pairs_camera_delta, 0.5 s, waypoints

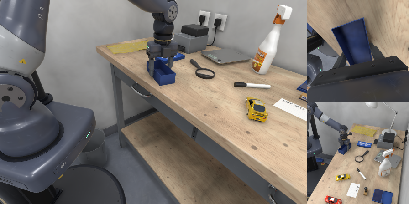R 29 -125 686, -4 81 59, 92 -20 33, 68. Camera 1224, 4 -81 -59

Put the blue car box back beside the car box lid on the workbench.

position x=+0 y=+1 z=+0 rotation rx=+0.0 ry=+0.2 rz=-0.3 grip=-10
